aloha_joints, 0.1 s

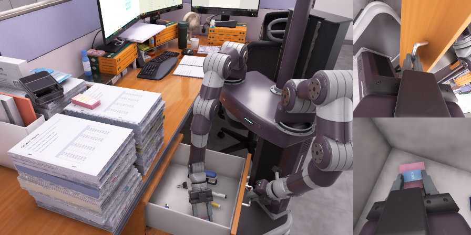R joints -34 86 52 37 -46 -39 5, 344 123 32, 17 65 -74, 97 -25 0, 49. L joints 67 53 80 78 93 24 -126, 150 165 126, 20 -57 -80, 59 -58 56, 10. Torso joints 649. Camera 720 677 1008, -34 -75 -57, -91 42 0
[1.163, 0.927, 1.395, 1.353, 1.626, 0.424, -2.198, 0.10, -0.590, 1.496, 0.909, 0.654, -0.796, -0.682, 0.089, 0.52, 0.649]

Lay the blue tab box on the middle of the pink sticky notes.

[1.158, 0.931, 1.394, 1.359, 1.620, 0.422, -2.195, 0.00, -0.595, 1.524, 0.889, 0.636, -0.795, -0.675, 0.096, 0.41, 0.649]
